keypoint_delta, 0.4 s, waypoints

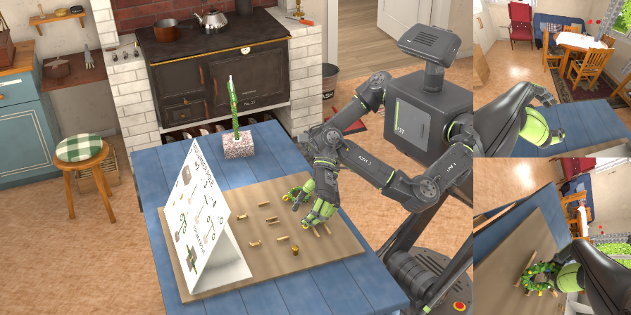R 158 1140 1328, -52 84 -14, 28 1 -96, 0, tips 16 43 124, 24 50 125, 7 49 125, -10 43 56, -22 42 51. L 87 949 1129, -64 73 -24, -37 -2 93, 46, tips 15 -16 125, 24 -78 126, 6 -78 125, -10 -40 66, -21 -39 59. Base. Camera 1199, -5 55 83, 100 9 0

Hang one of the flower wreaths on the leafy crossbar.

R509527471500500499500500499t501513495i498492496m499494497r500500500l501499500 L500500500499500504502500496t500500500r500500500l500500500 B500500500
